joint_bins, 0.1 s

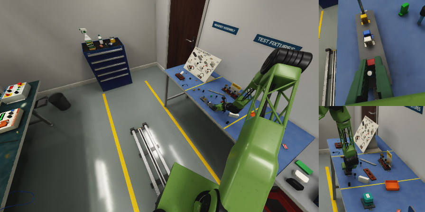R joints 6 62 107 -71 -42 -166, 924 62 26, 42 60 -68, 82 -58 0, 14. Torso joints 816. Base. Camera 9 230 892, 58 29 -76, 45 -89 0

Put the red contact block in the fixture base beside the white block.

128 128 128 128 128 127 0 128 128 128 128
